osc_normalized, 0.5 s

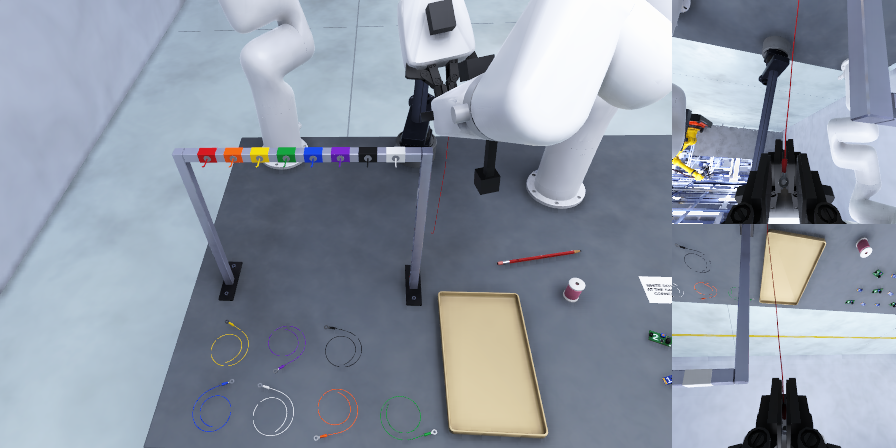R 312 72 385, 61 33 -72, -40 91 9, 3. L 359 92 397, -76 -28 -58, 40 -91 -8, 20. Camera 938 98 796, -63 -22 -75, -26 96 -6

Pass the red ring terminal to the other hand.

[0.000, 0.000, 0.000, 0.000, 0.000, 0.000, 0.99, -0.002, 0.000, 0.000, 0.000, 0.000, 0.000, 0.90]
